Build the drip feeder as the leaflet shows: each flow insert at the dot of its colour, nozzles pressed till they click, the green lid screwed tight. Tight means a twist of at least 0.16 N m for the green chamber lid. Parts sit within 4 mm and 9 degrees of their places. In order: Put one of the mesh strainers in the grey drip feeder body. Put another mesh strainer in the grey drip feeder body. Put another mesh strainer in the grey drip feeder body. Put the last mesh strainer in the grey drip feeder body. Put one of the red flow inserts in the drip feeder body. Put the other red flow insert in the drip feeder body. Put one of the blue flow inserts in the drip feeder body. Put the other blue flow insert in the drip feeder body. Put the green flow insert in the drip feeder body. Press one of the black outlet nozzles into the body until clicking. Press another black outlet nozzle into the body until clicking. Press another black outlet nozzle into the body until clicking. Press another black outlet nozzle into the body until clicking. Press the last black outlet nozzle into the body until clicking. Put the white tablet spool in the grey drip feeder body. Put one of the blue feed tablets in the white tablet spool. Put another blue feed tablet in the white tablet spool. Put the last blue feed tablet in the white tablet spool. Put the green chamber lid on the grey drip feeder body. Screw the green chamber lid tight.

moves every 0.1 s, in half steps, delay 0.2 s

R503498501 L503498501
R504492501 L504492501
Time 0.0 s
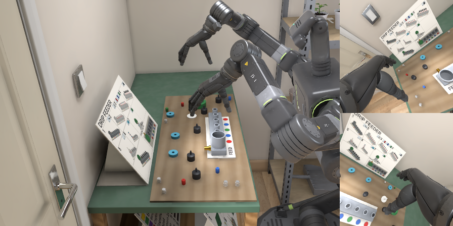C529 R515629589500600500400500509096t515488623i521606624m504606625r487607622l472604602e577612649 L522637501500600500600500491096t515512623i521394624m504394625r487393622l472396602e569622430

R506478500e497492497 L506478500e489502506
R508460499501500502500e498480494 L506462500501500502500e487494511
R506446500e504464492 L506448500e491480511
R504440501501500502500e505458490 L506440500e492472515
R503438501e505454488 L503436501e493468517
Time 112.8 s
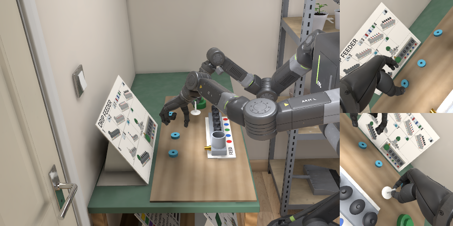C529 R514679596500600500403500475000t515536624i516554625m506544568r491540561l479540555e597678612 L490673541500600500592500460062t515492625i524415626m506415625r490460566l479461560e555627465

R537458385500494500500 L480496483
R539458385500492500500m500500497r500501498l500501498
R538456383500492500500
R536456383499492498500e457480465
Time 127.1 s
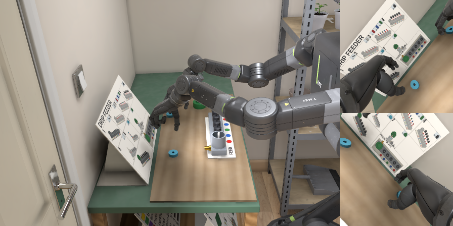C529 R491688603500600499403500476062t515508624i524585625m507585626r490540566l479539559e588662623 L482672536500600500592500461062t515492625i524415626m506415625r490460566l479461560e555626464

R472508545
R488502521501502502500
hold
hold
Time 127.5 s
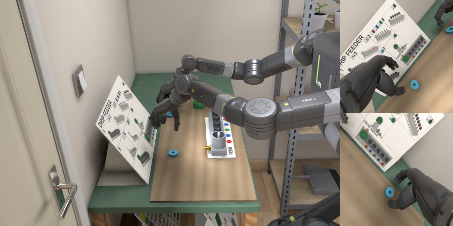C529 R483691615500600500402500478062t515508624i524585625m507585626r490540566l479539559e583658622 L482672536500600500592500461062t515492625i524415626m506415625r490460566l479461560e555626464

hold
hold
R501510497t500505500i500494500m500495500
R501524497
R501540497t500505500m500495500
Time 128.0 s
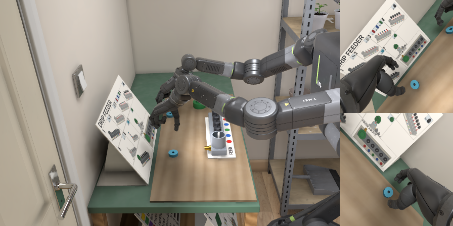C529 R483691616500600500402500479062t515508624i524585625m507585626r490540566l479539559e583657622 L482672535500600500592500461062t515492625i524415626m506415625r490460566l479461560e555626464

R501544497t500504500i500495500m500495500
R502540499t500504500i500495500m500494500
R502530499t500504500i500495500m500494500
R504516499t500504500i500495500m500494500
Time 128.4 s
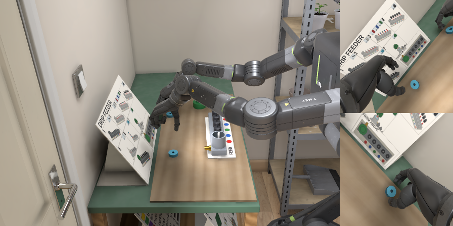C529 R483698616500600500402500479050t515513624i524579625m507579626r490540566l479539559e584659621 L482672536500600500592500461062t515492625i524415626m506415625r490460566l479461560e555626464

R503504497t500504500i500495500m500494500
Rt500504500i500495500m500494500
Rt500504500i500495500m500494500
R501496497t500505500i500495500m500494500
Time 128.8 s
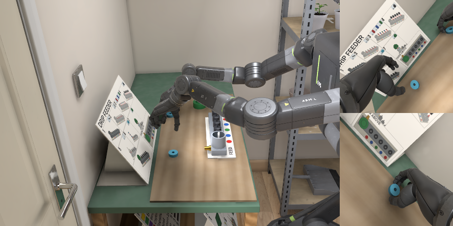C529 R483703616500600500402500479038t515518624i524572625m506571626r490540566l479539559e584661620 L482672536500600500592500461062t515492625i524415626m506415625r490460566l479461560e555626464

Rt500499500i500495500m500499499
Rt500502500i500499500m500498499
R503494497t501508498i499499499m500496498r500500499l500500499
R509482489t501513498i499498499m500495499r500500497l500500497
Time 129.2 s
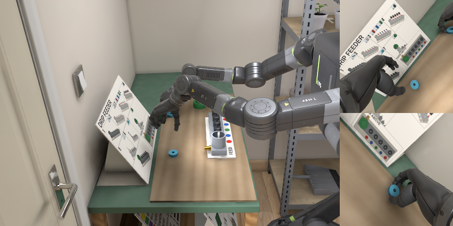C529 R483702616500600500402500479033t515519625i524567626m507567626r490540566l479539559e584661620 L482672536500600500592500461062t515492625i524415626m506415625r490460566l479461560e555626464

R517468474t501510498
R533460447500498500500i500496499r500500497
R549458423500496500500r500500497l501501498
R559460408499494498500t500509499i499495499m499494498l501501498
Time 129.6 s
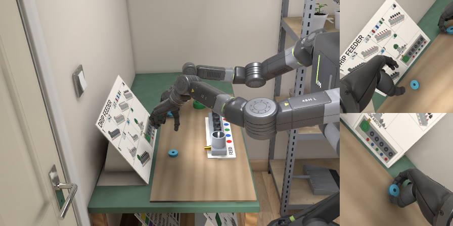C529 R484700614499600500402499479031t515521624i524568625m507567626r490540563l479540557e585661621 L482672536500600500592500461062t515492625i524415626m506415625r490460566l479461560e555626464

R562460400500492500500t500511498r500500497l501501498
R564462398499492498500t500512498i499495499m500493497l500500498
R563464396500494500500r500501497l500500498
R562464398499494498500m500494498l500500498
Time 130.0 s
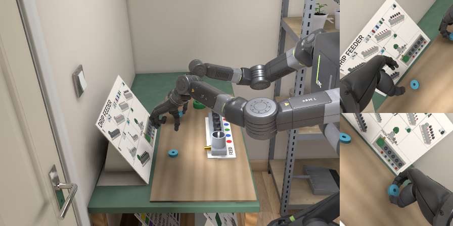C529 R494692598499600500403499475031t515521624i523567625m506566626r490540560l479541555e591665622 L482672535500600500592500461062t515492625i524415626m506415625r490460566l479461560e555626464

R563464396499494498500r500501498l500501498
R562462398499494498500
R562462398500492500500r499501499
R562462400500492500500
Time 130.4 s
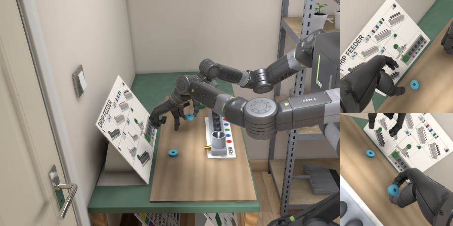C529 R506686578500600500404500472031t515521624i524567625m506566626r490541558l479541552e592669619 L482672536500600500592500461062t515492625i524415626m506415625r490460566l479461560e555626464

R562464398500494500500
R562464398499494498500r500501499
R562464398500494500500
R561470403500494500500
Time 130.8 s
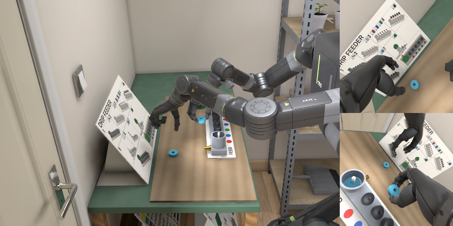C529 R518679559499600500405499467031t515521624i524567625m506566626r490542557l478542551e590672613 L482672536500600500592500461062t515492625i524415626m506415625r490460566l479461560e555626464

R557480408500494500500
R540500435
R524518463
R511520488499498498500
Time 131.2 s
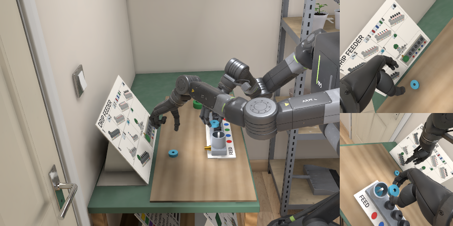C529 R530674541499600500407499464031t515521624i524567625m506566626r490543556l478542551e585673602 L482672535500600500592500461062t515492625i524415626m506415625r490460566l479461560e555626464

R505508496
hold
hold
hold
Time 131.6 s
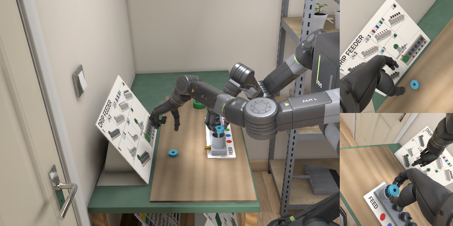C529 R533677536500600500407500462031t515521624i524567625m506566626r490543556l478542551e586675600 L482672535500600500592500461062t515492625i524415626m506415625r490460566l479461560e555626464

R500504500
R496508501
R498514501
R500516500
R502514499
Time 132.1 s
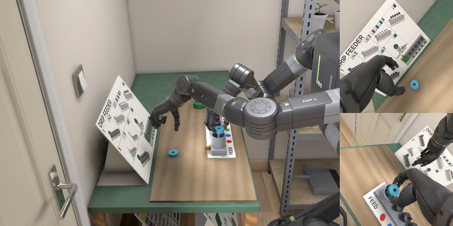C529 R532678536500600500407500462031t515521624i524567625m506566626r490543556l478542551e587675600 L482672535500600500592500461062t515492625i524415626m506415625r490460566l479461560e555626464

R502510499
hold
hold
hold
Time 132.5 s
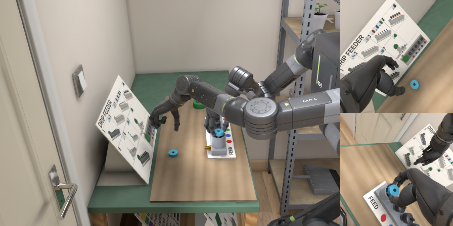C529 R532681536500600500407500462031t515521624i524567625m506566626r490543556l478542551e588676601 L482672535500600500592500461062t515492625i524415626m506415625r490460566l479461560e555626464

R502498499501498502500t500509498i500496499m500496498
Rt500503500i500499500m500498500
R502498499500498500500t500499500i500501500m500501500
Rt500499500i500502500m500501500
R502494499t500498500i500502500m500502500
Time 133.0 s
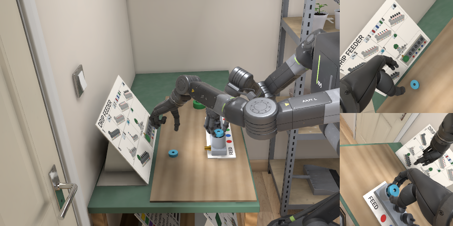C529 R532681536500600500408500461031t515521624i524567625m506567626r490543556l478542551e589676601 L482672535500600500592500461062t515492625i524415626m506415625r490460566l479461560e555626464

R502490499t500498500i500503500m500502500
R500474506500498500500t500495500i500507500m500507500r500499501l500499501
R500460519500494500500t500490500i500512500m500514500r500497503l500499504 L504500499
R494462554500486500500t500488500i500514500m500516500r500498506l500499503 L510516499500498500500
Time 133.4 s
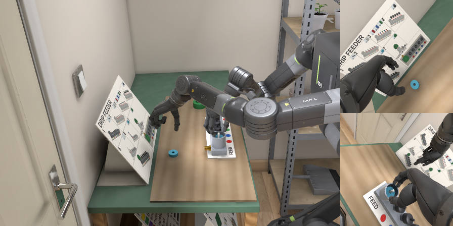C529 R532680536500600500408500461036t515518624i524570625m506569626r490543556l478542551e588676601 L482672535500600500592500461062t515492625i524415626m506415625r490460566l479461560e555626464

R493480590500476500500t500492500m500511499l501499506 L518538498500494500500
R489494617500470500500t500497500r500500503 L525566498500490500500
R488502626500470500500r500500502l501499504 L525582500500488500500e506538498
R488506626500470500500r500500502 L516578499500490500500
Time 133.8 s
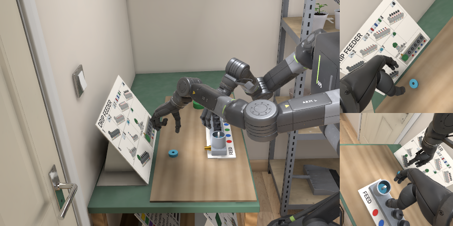C529 R531675545500600500411500453063t514507625i524584625m506585626r490540561l478540555e588673608 L484675535500600500593500463062t515492625i524415626m506415625r490460566l479461560e555628463

R487510624500470500500r500500502 L508556498500492500500
R487508622500470500500r500500502 L504528499
R487508624500468500500r500500502
R487506624501468502500
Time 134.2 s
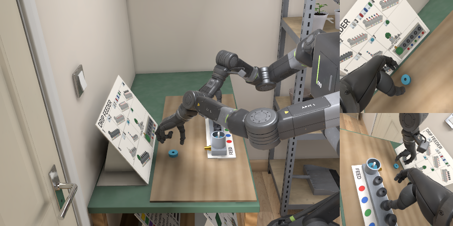C529 R528676570500600500423500436064t514507625i524586625m506586625r490540564l479539559e598668626 L487690535500600500595500469062t515492625i524415626m506415625r490460566l479461560e557635463

R487508624501468502500 L501496497
R487508624500470500500
R487508624500470500500
R487508622502470499500
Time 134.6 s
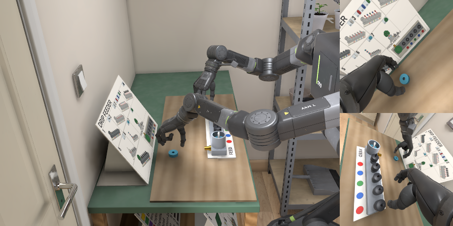C529 R525678594500600500438499422064t514507625i524586625m506586625r490540566l479539559e604661637 L487691535500600500595500470062t515492625i524415626m506415625r490460566l479461560e557636463

R489508621503468501500
R489508617503470501500
R491510608501472502500
R493514582502480499500
